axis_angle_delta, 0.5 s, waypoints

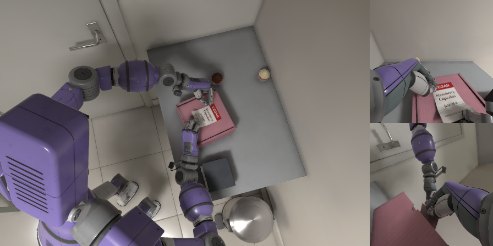R 485 -68 120, 88 25 -41, 26 48 84, 0, tips 15 43 124, 23 53 125, 6 50 125, -10 43 57. L 583 -57 129, -17 -55 -82, -91 40 -7, 0, tips 16 -42 124, 24 -52 125, 6 -49 125, -10 -41 60. Base. Camera 230 -224 1250, 20 16 -97, 63 -78 0

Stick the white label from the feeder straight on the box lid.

right position: 0.0 0.0 -0.1; thumb: -0.2 0.4 -0.1; index: -0.1 -0.2 -0.1; middle: 0.0 -0.3 -0.2; ring: 0.0 0.0 0.0
left position: -1.8 -3.8 -1.4; rotation: -0.06 0.71 -0.70 0.1; thumb: 0.0 -0.3 -0.1; index: 0.0 0.2 -0.1; middle: 0.0 0.1 -0.1; ring: 0.0 0.0 0.0
base: 0.0 0.0 0.0
